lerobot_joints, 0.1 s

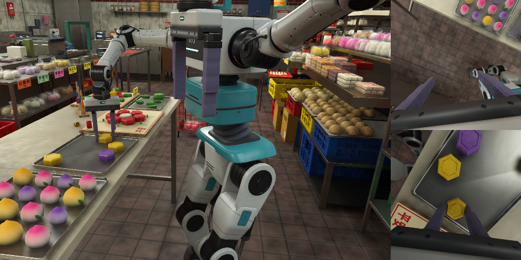R joints 93 52 -117 110 -97 66 -26, 414 -252 20, 0 0 -100, 100 -9 0, 52. L joints 9 117 8 113 122 -95 25, 325 407 323, 0 0 -100, 0 -100 0, 128. Torso joints 377. Base. Camera 562 933 467, -40 -85 -34, -91 41 2
{"right_j1.pos": 92.9, "right_j2.pos": 52.3, "right_j3.pos": -117.1, "right_j4.pos": 109.7, "right_j5.pos": -97.1, "right_j6.pos": 66.0, "right_j7.pos": -26.1, "right_grip.pos": 40, "left_j1.pos": 9.1, "left_j2.pos": 117.2, "left_j3.pos": 8.3, "left_j4.pos": 113.4, "left_j5.pos": 121.8, "left_j6.pos": -94.6, "left_j7.pos": 24.6, "left_grip.pos": 100, "t1.pos": 377.0, "forward.pos": 0.0, "left.pos": 0.0, "turn_left.pos": 0.0}

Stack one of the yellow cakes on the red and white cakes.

{"right_j1.pos": 93.8, "right_j2.pos": 52.9, "right_j3.pos": -116.7, "right_j4.pos": 110.6, "right_j5.pos": -96.4, "right_j6.pos": 67.0, "right_j7.pos": -26.2, "right_grip.pos": 38, "left_j1.pos": 9.2, "left_j2.pos": 117.2, "left_j3.pos": 8.2, "left_j4.pos": 113.4, "left_j5.pos": 121.8, "left_j6.pos": -94.6, "left_j7.pos": 24.6, "left_grip.pos": 100, "t1.pos": 377.1, "forward.pos": 0.0, "left.pos": 0.0, "turn_left.pos": 0.0}
